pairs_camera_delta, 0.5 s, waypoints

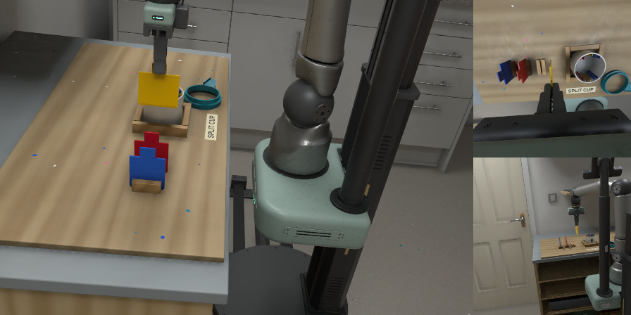R -138 -165 909, -12 83 55, -1 -55 83, 2. Camera 569, 12 -82 -55

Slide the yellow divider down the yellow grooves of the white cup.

position x=-1 y=-51 z=+84 rotation rx=+0.1 ry=+0.1 rz=-0.1 grip=-2
